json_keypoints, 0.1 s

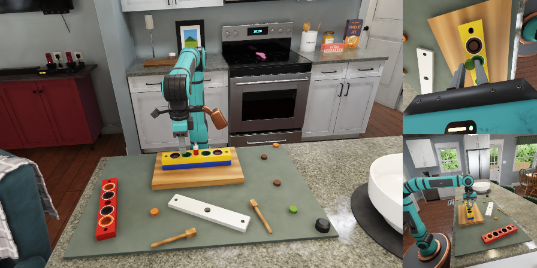R 605 102 125, 1 0 -100, -95 -30 -1, 23. Base. Camera 1345 391 610, -84 -25 -48, -25 97 -5
{"arm": {"points": [604.5, 102.1, 245.2, 625.7, 108.6, 125.3, 584.5, 95.4, 125.0]}, "base": [0.0, 0.0, 0.000]}

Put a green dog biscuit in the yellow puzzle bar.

{"arm": {"points": [584.8, 106.4, 229.4, 605.1, 113.1, 109.5, 564.7, 100.2, 109.4]}, "base": [-0.1, -0.1, 0.000]}
